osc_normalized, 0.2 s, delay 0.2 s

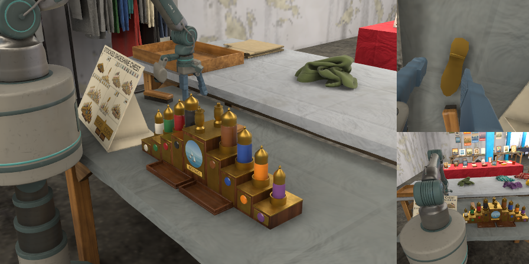R 637 204 778, 0 0 -100, -99 -11 0, 70. Base. Camera -52 -1373 1340, 39 84 -38, 90 -43 -3

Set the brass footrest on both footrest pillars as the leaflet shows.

[0.008, -0.001, -0.111, 0.000, 0.000, 0.000, -0.58, 0.000, 0.000, 0.000]
